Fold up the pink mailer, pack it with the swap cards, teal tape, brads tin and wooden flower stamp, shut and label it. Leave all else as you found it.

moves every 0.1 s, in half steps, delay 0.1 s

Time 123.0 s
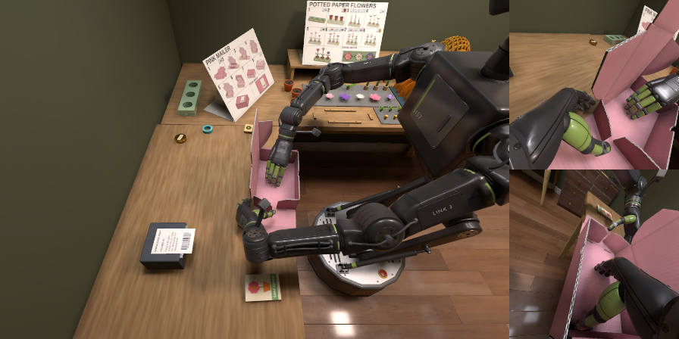C551 R531683396499600498464497407096t515489623i521606624m503607626r488607622l472603603e584627479 L510675354551559562584482448080t516501624i521406625m504406625r487405622l472404607e578629313

L521498492504500495500
L523498488504500495500
Rt500498499 L525498489504502495500
Rt501498499m499499500 L524498491504502495500i500504501
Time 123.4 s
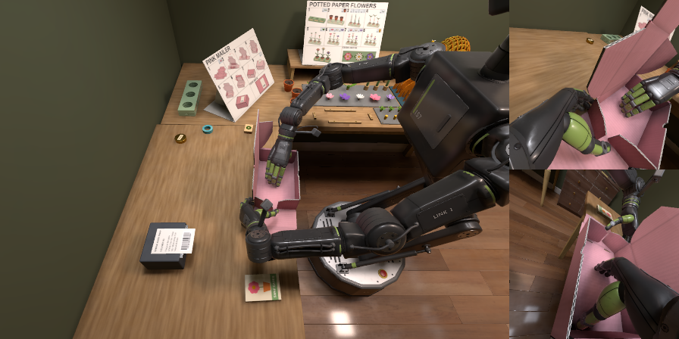C551 R531683395499600498464498407096t515489623i521606624m504608625r488607622l472603603e584627479 L513675352553557564583481448082t516501624i521403625m504405625r487405622l472404607e581632310

R501508503t501498499 L524500491504502495500i501505501
Rt500499500 L523500493504502495500
Rt500500501 L517498496i501506501
Rm498498501 L510498498i500506501
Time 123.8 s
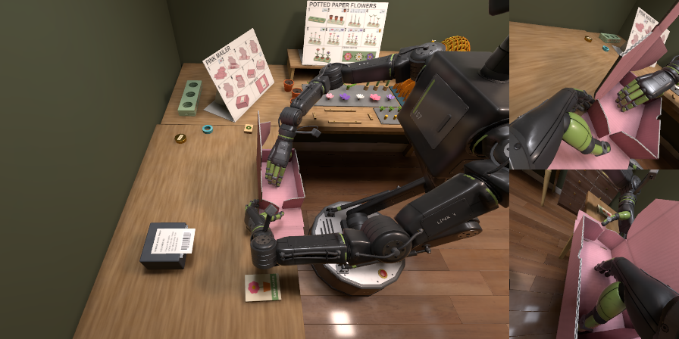C551 R531683395499600498465498406096t515487622i521606624m504608624r488607622l472603603e584627479 L517675350555553565582480446081t515501624i521403625m504405625r487405622l472404607e584636307

R501510503 L497496481i500507501
R501516503m498498502 L488494458
R502522505m498497502 L498488436i500506501
R502526505 L513486425i500499500
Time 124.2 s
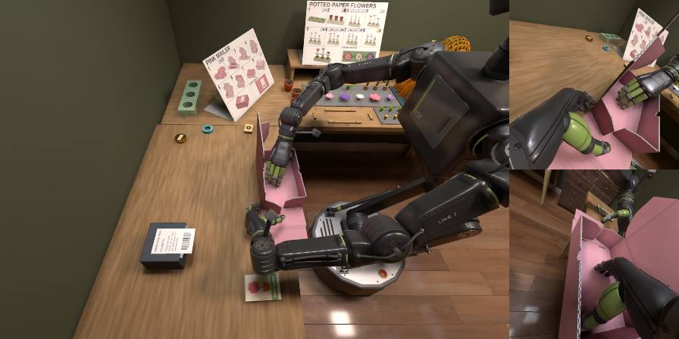C551 R531683395499600497465497406096t515487622i521606624m505607624r488607622l472603603e584627479 L517675346555552565582480446079t515501624i521408626m504406625r487405622l472404607e582632307

R502528505t500502501 L524492441499492502500i500497499
Rm497498502 L530496472500484504500i500496499e574554436
L536500492498482505500
Rt500504501 L538498499498482505500
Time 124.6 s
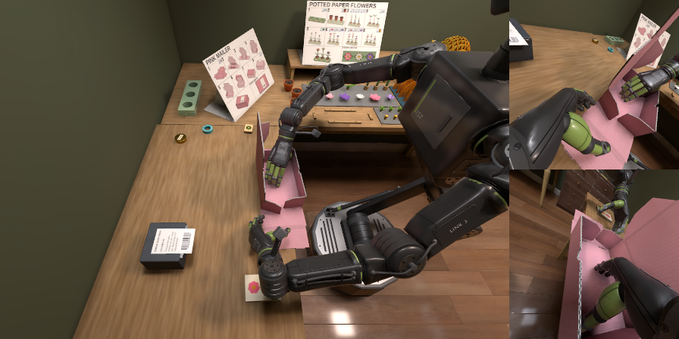C551 R531684395498600496465496407096t515486622i521606624m505606625r488607622l472603603e584627478 L522673334549554568586482452080t515501624i521406625m504406625r487405622l472404607e595639294

L535498500500480504500
Rt500505501m496499502 L541500501499474506500
L556502503497466507500
L567502506496460509500
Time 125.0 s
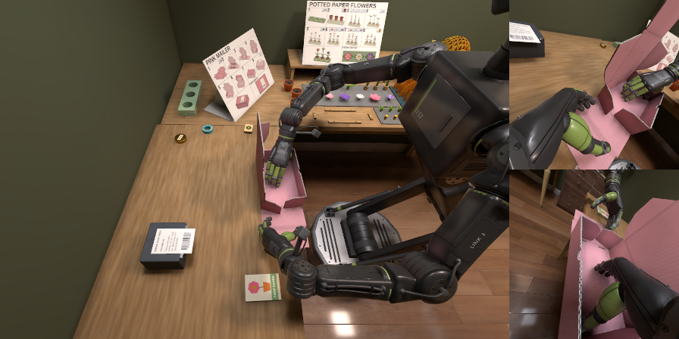C551 R531684395498600496465496407096t515486622i521606624m505606625r488607622l472603603e585627478 L529673334537557574593485465080t515501624i521406625m504406625r487405622l472404607e608645287

Rt499506501 L573504508496454514500e640506444
L580506511494448515500e643472432
Rt500507501 L587508516499446513500e634452439
Rm496498502 L589510526512448507500e632486488
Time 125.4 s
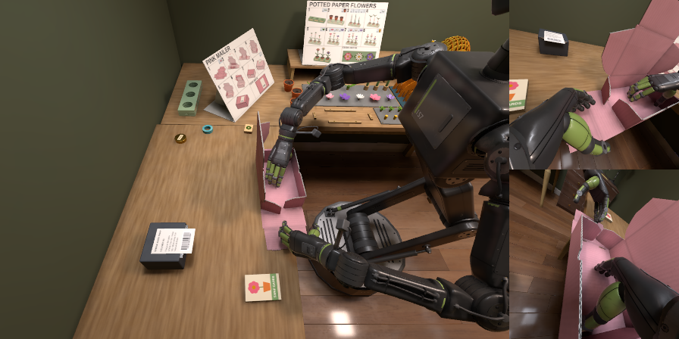C551 R531684395498600496465496406096t515487622i521606624m504607625r488607622l472603603e584628478 L543674335505562578600493500080t515501624i521406625m504406625r487405622l472404607e638646274

Rt500505501 L587520530525448502500e648542561
Rt500504501m496498503 L584536528531444498500
L576552527533442495500
L553568528531444494500
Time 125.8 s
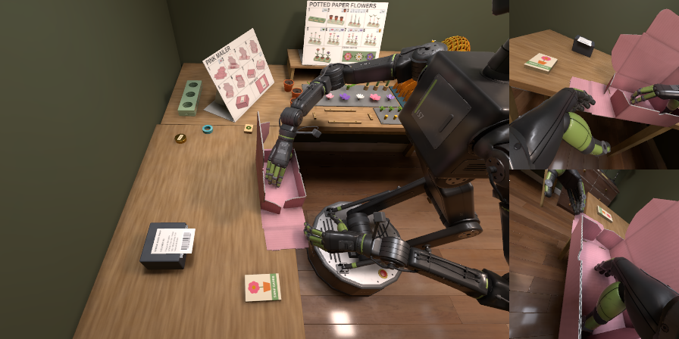C551 R531683395498600497465496406096t515489622i521606624m504606625r488607622l472603603e584627478 L561678340471550582593494537080t515501624i521406625m504406625r487405622l473404606e670651284

Rm497498501 L528570525527452494500
Rt501503501 L510546517515472496500e534510591
L501518507e510500526
Rt502503501
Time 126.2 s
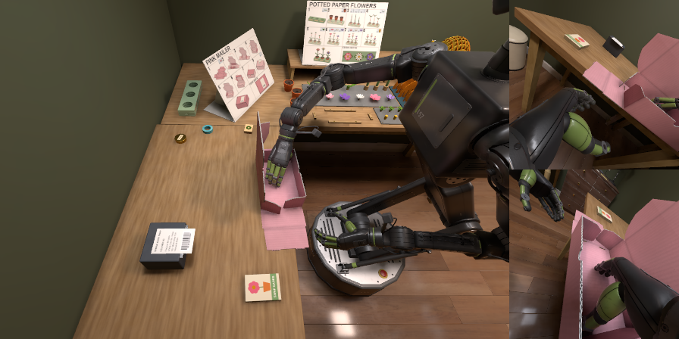C551 R531683395498600496465496406096t514489622i521606624m503607626r488607622l472603603e584627478 L569689345446537576575482563080t515501624i521406625m504406625r487405622l473404607e688657315

L498502499501500498500
Rm497499501
hold
hold
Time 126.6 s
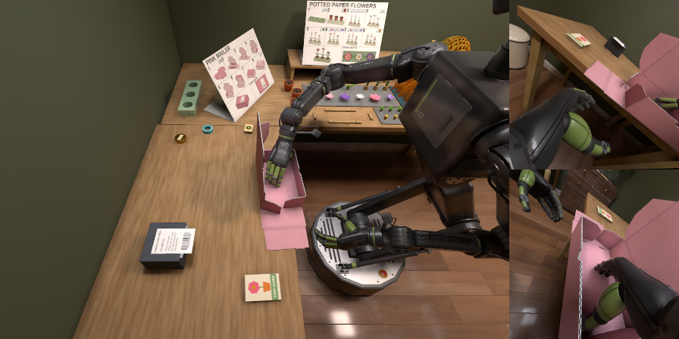C551 R531683395498600497465496406096t515489623i521606624m504606625r488607622l472603603e584627478 L569690345445536575575481563080t515501624i521406625m504406625r487405622l473404607e688657316

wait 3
Rm498498501
L496502498e498498484
Le495496467
L496500498e492492459
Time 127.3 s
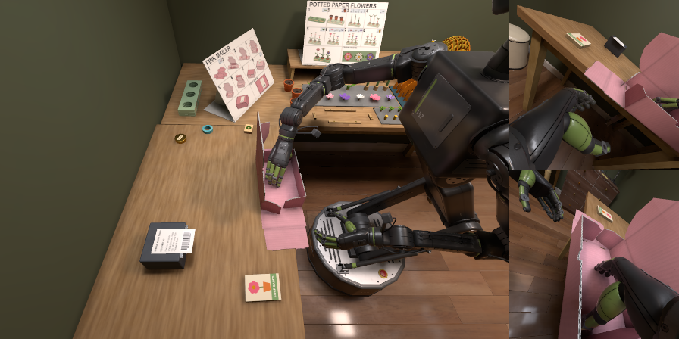C551 R531683395498600497465497406096t515489623i521606624m504607625r488607622l472603603e584627478 L569690345446537576575481563080t515501624i521406625m504406625r487405622l473404607e688657312

Le491492461
Rm497498502 Le490492463
Rt502503500 Le490492463
Le489490465
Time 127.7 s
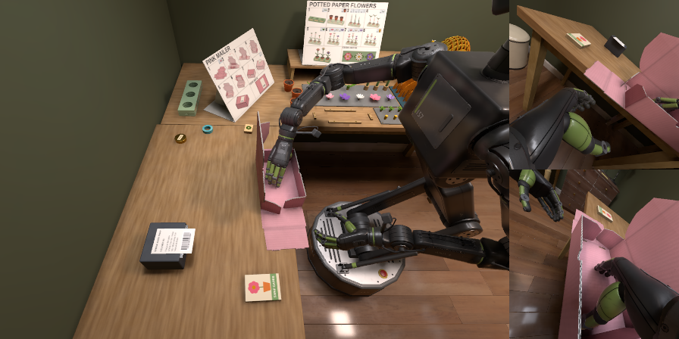C551 R531683395498600497465497406096t515489623i521606624m504607625r488607622l472603603e584627478 L569690345446537576575481563080t515501624i521406625m504406625r487405622l473404607e686656306

Le487490466
Rm497497502 Le487492466
L490506502502494501500e491502492
Rt502503501 L476518520509476504500e504532576
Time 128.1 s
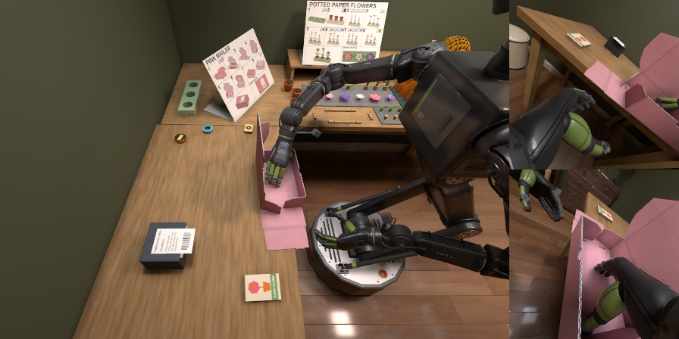C551 R531683395498600497465497406096t515489622i521606624m504607625r488607622l472603603e584627478 L568690345445536575574481564080t515501624i521406625m504406625r487405622l473404607e683654299

L462532536517460505500e512550662
L453526543517460505500e498544678
Rm497498502 L444506534512468503500
L454482515503484497500
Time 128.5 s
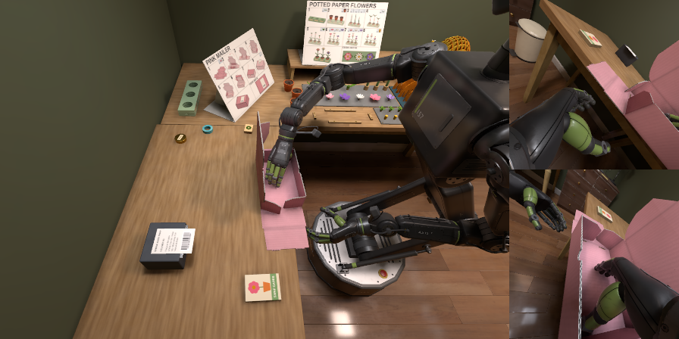C551 R531683395498600497465496406096t515489622i521606624m504607625r488607622l472603603e584627478 L560694351427526563558476578080t515501624i521406625m504406625r487405622l473404607e683662324

L477458492496500494500
L494446484487514490500
Rm497497502 L500448489480522485500
L500454496473530482500
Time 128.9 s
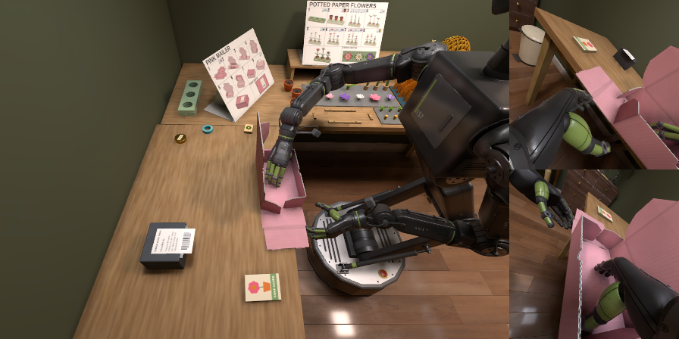C551 R531683395498600497465496406096t515489622i521606624m504607625r488607622l472603603e584627478 L556686351430534563558477578080t515501624i521406625m504406625r487405622l473404607e678664322

L498456499466534478500
L497462503464538482500
L491464505467542490500
L488470503475548498500i505506502
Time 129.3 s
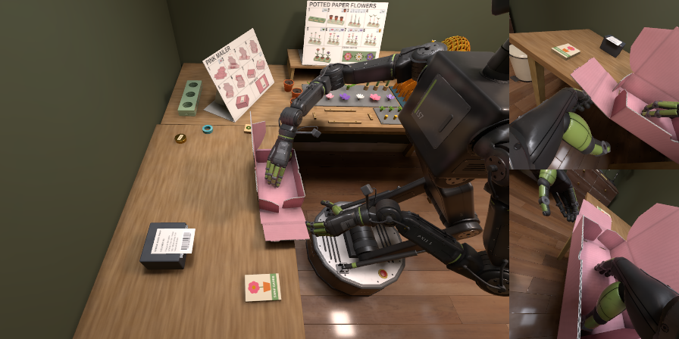C551 R531683395497600496465495407096t516489623i521606624m503607625r488607622l472603603e584627478 L558680350453558566573484566083t515501624i516400624m504406625r487405622l473404607e664661296

Rm499497502 L481476498482556505500i506508502
Rt500502500 L476482496490560509500i508510503
Rm503497502 L469482495493560512500i508509502
Rm504497502 L464482497494556513500i509507502
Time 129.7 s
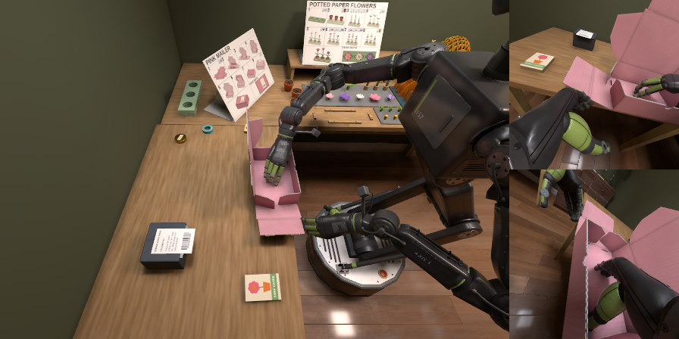C551 R530683395496600495463494407096t515490623i521606624m499607625r487607622l472603603e585627479 L556677349479566572593491536080t515501624i516406625m503406625r487405622l473404607e649647275

Rm505497502 L459482499497550512500
Rm506497502 L448480504500538511500i509507501m501499500
L436480507502524510500i510508501
Rm507496503 L432480512505516509500i510503500m501498499
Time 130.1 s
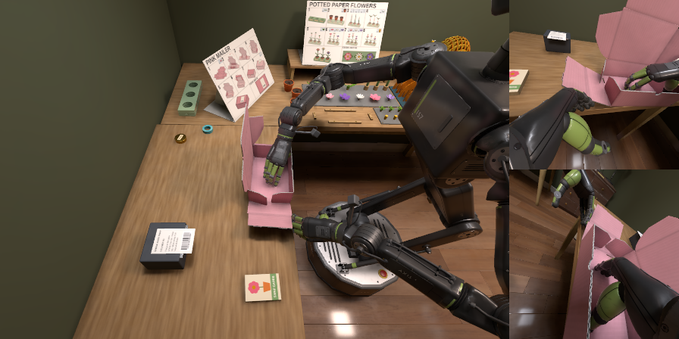C551 R529683395496600496463495407096t515490622i521606624m500608624r487607622l472603603e585627479 L548677346498569573599494508077t515501624i517410626m503407626r487405622l473404607e633632265

Rm504497501 L431488507502512505500i503498500m502498500
Rm505496501 L447486507502510505500i497495499
Rt504502501m505495502 L473486508i495495499m503495500
Rt504502501m505493502 L492490508502502505500m504495499
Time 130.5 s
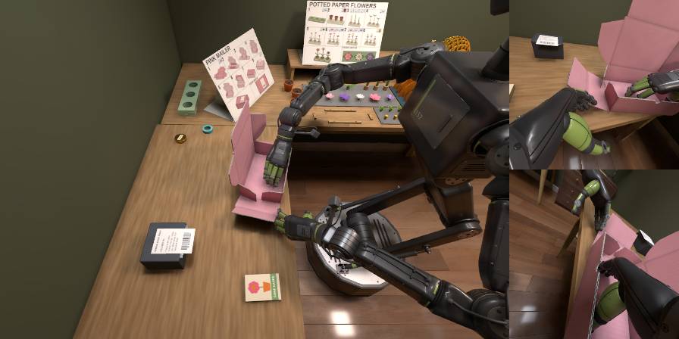C551 R530683395498600498463497407096t514490622i521606624m504609625r488607622l472603603e584627478 L537676347503567574600495501078t515501624i523407625m501408626r487405622l473404607e621630267

hold
Rt505502501m503493502 Lm505496499
Rm502493502 Lm503497500
Rm502492502 Lm500501500
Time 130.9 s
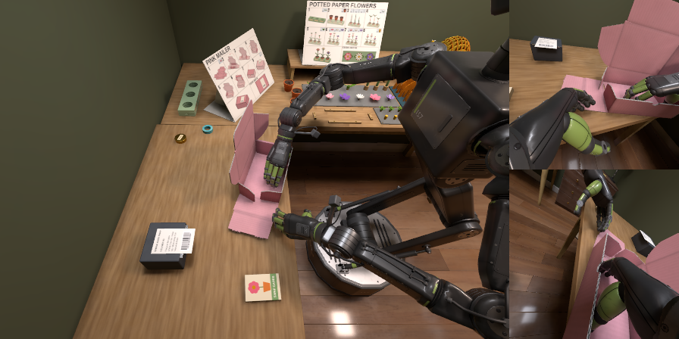C551 R530683395498600497463497407096t515489622i521606624m505609625r488607622l472603603e584627478 L536674348501567574600497501081t515501624i521406625m506403624r487405622l473404607e621630267

Lm498502501
Rt504503501m502491502
hold
hold
Rm502490503
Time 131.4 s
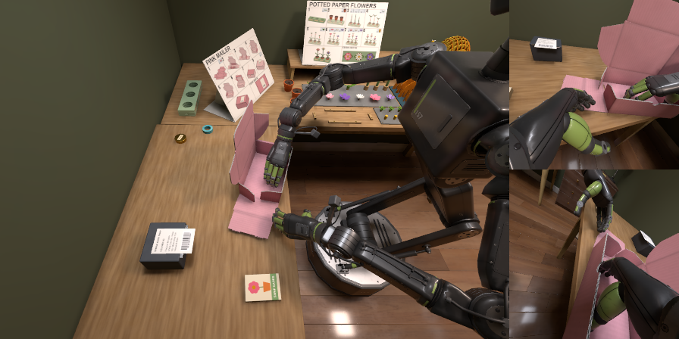C551 R530683395498600497464497407096t515489622i521606624m505608625r488607622l472603603e584627478 L536675348501567575600497501080t515501624i521406625m504405625r487405622l473404607e621630267

Rt505503501m501490503
hold
Rm501489503
hold
Rm501489502
hold
Rm501488502
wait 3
Rm501488502
hold
Rm501487502
hold
Rt506503501
hold
Rm502486503
hold
hold
Rt505503500
hold
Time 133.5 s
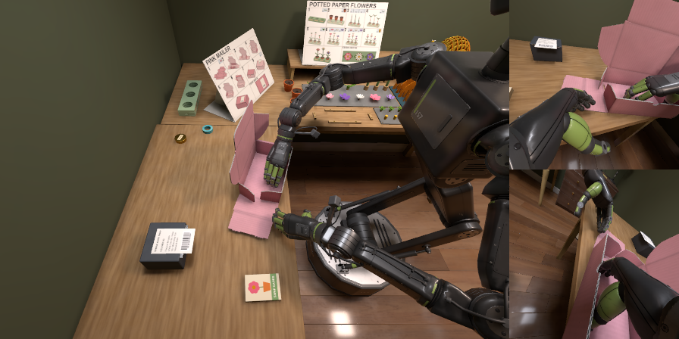C551 R530683395497600497464496407096t516488623i521606624m504607625r488607622l472603603e584627478 L536675348501567575600497501080t515501624i521406625m504405625r487405622l473404607e621630267

Rt506503500
Rt506503501
Rt505503501m501485502
Rt504504501
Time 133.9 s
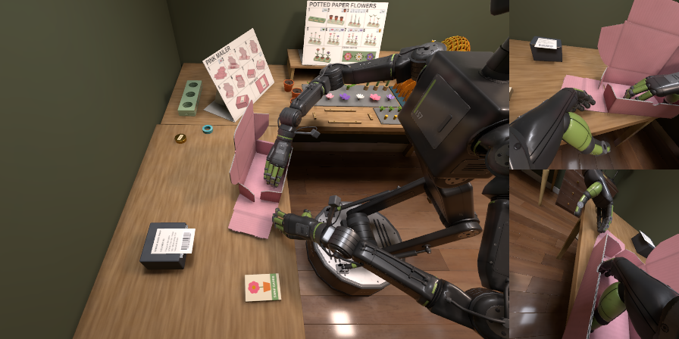C551 R530683395497600497464496407096t515488622i521606624m504608625r488607622l472603603e584627478 L536675348501567575600497501080t515501624i521406625m504405625r487405622l473404607e621630267

Rt503505501
hold
Rm501485503
hold
Rm502484503
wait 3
Rm502483502
hold
hold
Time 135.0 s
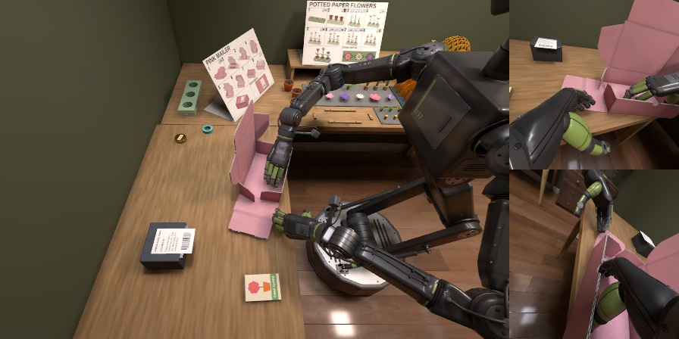C551 R530683395498600497464496407096t516489622i521606624m504607625r488607622l472603603e584627478 L536675348501567575600497501080t515501624i521406625m504405625r487405622l473404607e621630267

hold
Rt503504501
hold
hold
Rm502483502
hold
hold
hold
hold
Rm502483502
hold
hold
hold
hold
Rm502482502
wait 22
Rm502481502
hold
Rm502482503
Rm501484503
Rm501486503
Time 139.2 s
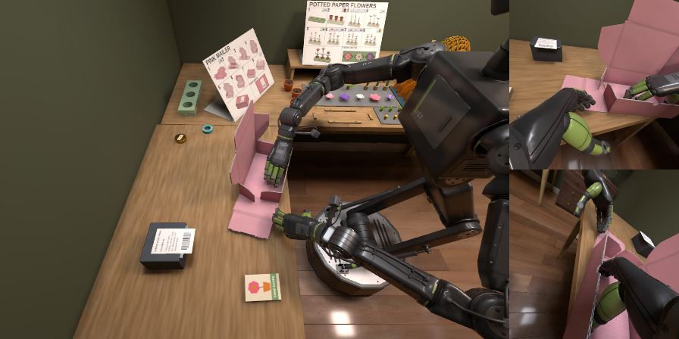C551 R530683395497600496464496407096t516489622i521606624m505602626r488607622l472603603e584627478 L536675348501567575600497501080t515501624i521406625m504405625r487405622l473404607e621630267

Rm501488502
Rm501490502
Rm500491502
Rm500492502
Rm500493502
Rm500494502
Rm500495502
hold
Rm500496502
Rm500497502
Rm500498501
Rm500499501
Rm500499501
Rm500500502
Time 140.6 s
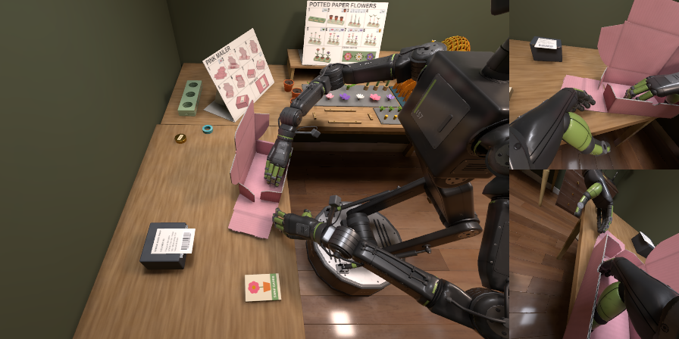C551 R530683395498600497464496407096t515491622i521606624m504603626r488607622l472603603e584627478 L536675348501567575600498501080t515501624i521406625m504405625r487405622l473404607e621630267

Rm500501502
Rm500501501
Rm500502501
Rm500502501
Rm500503501
hold
Rm500504501
Rm500504501
Rm500505501
hold
Rm500506500
Rm499506500
Rm499507500
hold
Rm499507500
Rm499508500
hold
Rm499509500
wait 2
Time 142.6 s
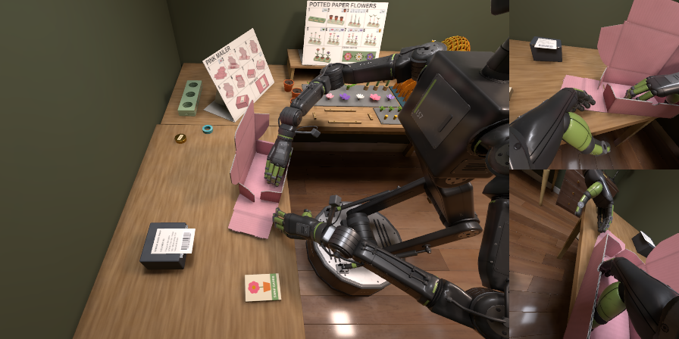C551 R530683395498600497464497407096t515492623i521606624m504605626r488607622l472603603e584627478 L536675348501567574600498501080t515501624i521406625m504405625r487405622l473404607e621630267

Rm499508499
hold
hold
Rm500503500
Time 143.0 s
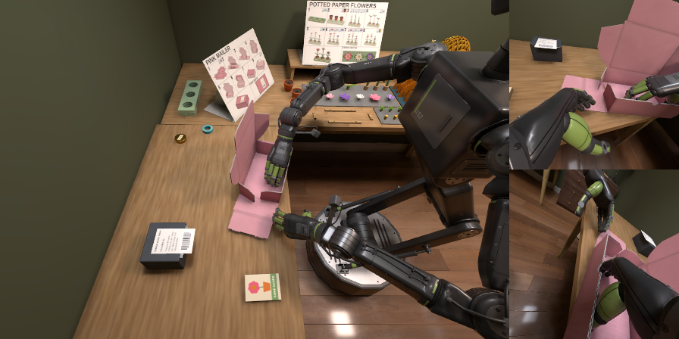C551 R530683395498600498464497407096t515492623i521606624m503610625r488607622l472603603e584627478 L536675348501567575600498501080t515501624i521406625m504405625r487405622l473404607e621630267

Rm500502500
Rm500501501 L491500500500502500500t500492500i500508500m500507500r500507500l500504502e489492500
Rm500500501 L462500501503510499500t500487500i500513500m500512500r500512500l500509503e464494513
L432494501503518497500t500488500i500513500m500512500r500512500l500509502
Rm501499501 L418492503506522496500t500496500i500506500m500506500r500505500l500507501
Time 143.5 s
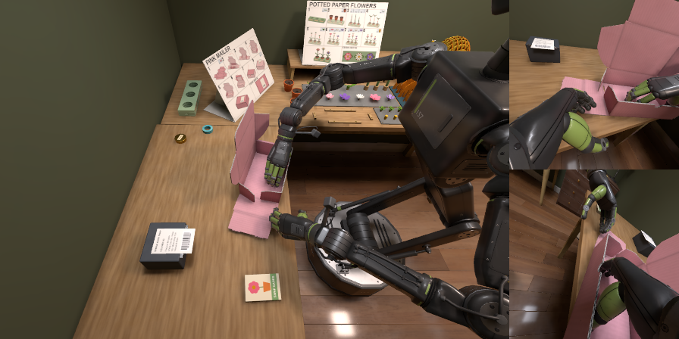C551 R530683395498600498464497407096t515491623i521606624m503610625r488607622l472603603e584627478 L529674348507566575600496494057t516489624i521418625m504416626r487416622l473413609e614630270

Rm501498501 L419492506508522497500t499496500i500504500m500505500r500505500l500505500
L420492509507522499500i500502500m500504500l500505500
Rm500497502 L422494509505522498500t500501500i500501500m500501500
L429496513503520497500t501495500i500504500m500502500
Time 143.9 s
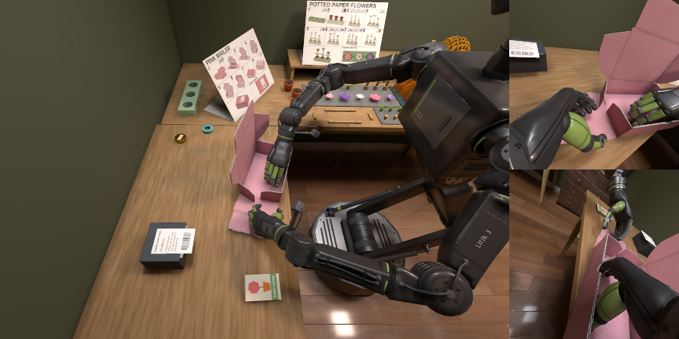C551 R530683395498600498464497407096t515491622i521606624m504609624r488607622l472603603e584627478 L514673349519562576598495479050t515486624i521422625m504421626r487421622l473419609e602634281

Rm500496502 L435500513503516497500t500499500i500501500m500501500
L440500513502512501500t500494500i500502500m500502500
Rm500495502 L443502516498504505500t499500500i500498500m500500499
L443502521494498508500t500501500
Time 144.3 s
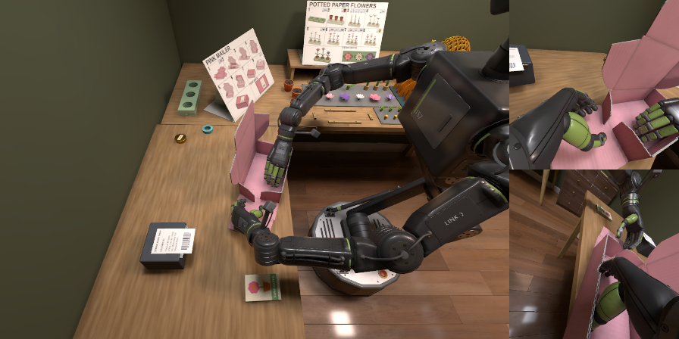C551 R530683395498600498464497407096t515490622i521606624m504609625r488607622l472603603e584627478 L499672353528560575595496468045t515483624i521423625m504422625r487421622l473419609e582629304

Rm500495502 L447506531493490510500m500499500
Rm500494502 L457508544493486510500
L478510551
Rm500493502 L500508555502498501500t500495500i500505500m500505500r500505500l500504500
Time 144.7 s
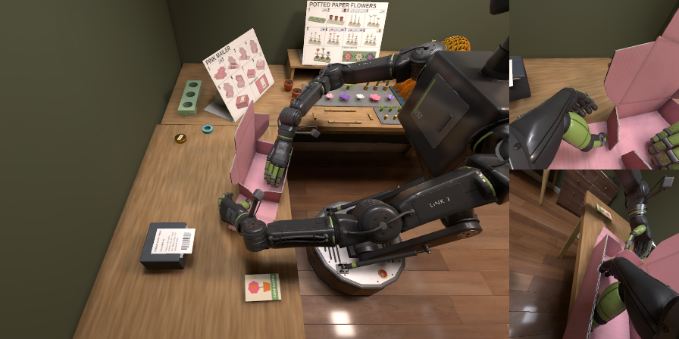C551 R530683395498600498464497407096t515490622i521606624m504609625r488607622l472603603e584627478 L490674362520564574596501474048t515485624i521422625m504421625r487421622l473419609e576626316

L513508556509502495500
Rm500492502 L517506551515500491500t500495500i500505500m500505500r500505500l500504500
L514502543517498490500t501496500i500501500m500501500l500503500
Rm500491502 L511500531517496490500t501490498i500505499m500502499r500505500l500506500
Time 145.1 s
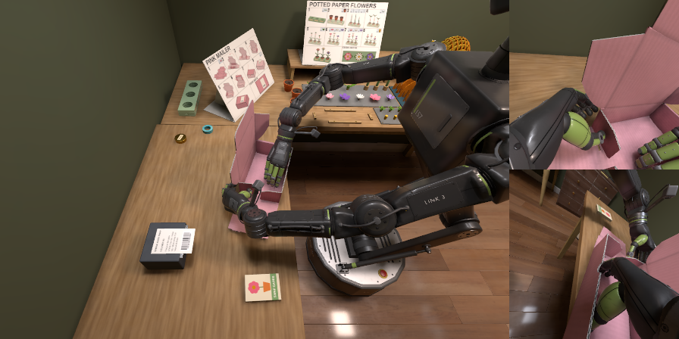C551 R530683395498600498464497407096t515490622i521606624m504609625r488607622l472603603e584627478 L493675372523558579596499473038t515480624i521427625m504427625r487426622l473424609e577628320

L508498526517494492500t502480495i500510498m500505499r500505500l500506500
L508498521517494492500t502479495i500511498m500506499r500504500
Rm501490503 L505498519516494494500t502491498i500504500m500503500r500502500
L503498519513496495500t501497500i500503500m500504500r500505500l500504500
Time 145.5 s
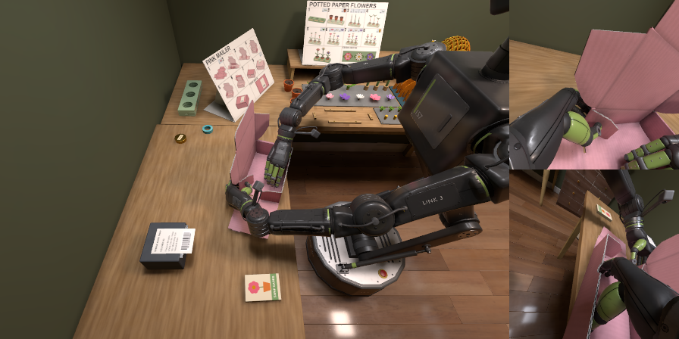C551 R530683395498600498464497407096t515490622i521606624m504608625r488607622l472603603e584627478 L494675377523546586597496476013t515462621i521436624m504432624r487432622l473430609e578632322

L504500517512496497500t501499500i500505499m500504500r500505500l500505500
Rm500489503 L504500515510496498500t501495499m500504499r500505500l500505500
L504500511507496499500t501493498i500505499m500504499r500503500
L502498505503498499500t500496499i500503500m500502500r500503500l500502500
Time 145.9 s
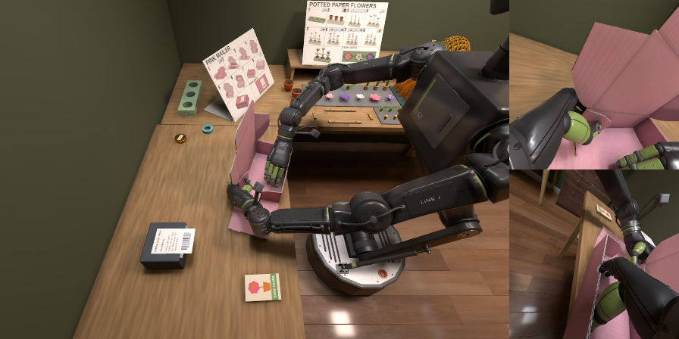C551 R530683395498600497464497407096t516490622i521606624m504608625r488607622l472603603e584627478 L495675381521537590598495479006t516459620i521439623m504437624r487437622l473436609e579634324

Rm500489502 Lt500498500i500503500m500502500l500502500
Rm501488502 Lt501495499i500505499m500502500r500503499
Lt501491497i499507498m500503500r501504499
Lt501489496
Lt502486495i499510497m500505499l500503500
Rm500488502 Lt502485494
Rm500487503 Lt502484493i500511496m500506498r500504498l500502500
